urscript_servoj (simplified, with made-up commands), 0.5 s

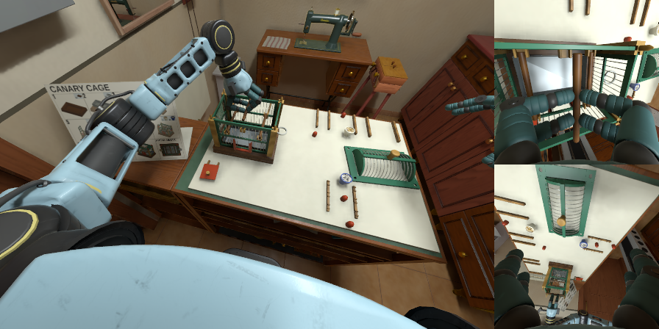R joints 104 59 -94 48 -63 105 -17, 522 -441 261, -1 45 -89, -98 -19 -9, 112, tips 19 -79 123, 19 79 122, -19 79 123, -19 -79 123. L joints 71 29 -53 73 82 -96 129, 573 120 183, 1 -37 -93, 1 -93 37, 4, tips 19 10 108, 19 -10 108, -19 -10 108, -19 10 108. Torso joints 735. Base. Head 14 57. Camera 122 15 561, 52 13 -84, 24 -97 0
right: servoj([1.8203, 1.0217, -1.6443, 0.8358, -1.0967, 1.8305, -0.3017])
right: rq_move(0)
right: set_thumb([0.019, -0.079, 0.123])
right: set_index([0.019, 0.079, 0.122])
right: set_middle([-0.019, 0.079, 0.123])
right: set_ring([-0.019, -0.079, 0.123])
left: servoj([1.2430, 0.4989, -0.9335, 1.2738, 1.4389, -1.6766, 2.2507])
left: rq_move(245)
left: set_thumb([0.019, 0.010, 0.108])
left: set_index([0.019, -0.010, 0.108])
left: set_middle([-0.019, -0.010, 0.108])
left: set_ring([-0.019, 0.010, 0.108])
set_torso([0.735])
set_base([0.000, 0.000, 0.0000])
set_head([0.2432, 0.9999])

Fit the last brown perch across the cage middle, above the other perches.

right: set_thumb([0.019, -0.080, 0.122])
right: set_index([0.019, 0.080, 0.122])
left: servoj([1.2276, 0.5049, -0.9353, 1.2779, 1.4340, -1.6646, 2.2434])
left: rq_move(255)
left: set_thumb([0.019, 0.008, 0.107])
left: set_index([0.019, -0.007, 0.106])
left: set_middle([-0.019, -0.008, 0.106])
left: set_ring([-0.019, 0.007, 0.106])
set_head([0.2404, 0.9999])
